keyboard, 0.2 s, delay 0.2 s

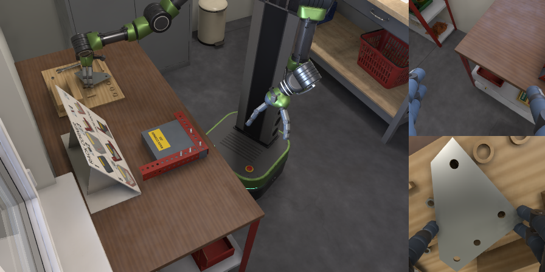R -488 1192 1424, -3 100 -4, 13 -3 -99, 98, tips 0 -58 145, 12 59 147, -12 55 147. L 274 1015 957, -26 77 -59, -85 11 52, 126, tips 0 75 145, 12 -74 147, -12 -74 147. Base. Camera 1229, 3 74 67, 100 -4 0

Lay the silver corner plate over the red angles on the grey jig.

R> d14 r28 s3 q2 j2 x15
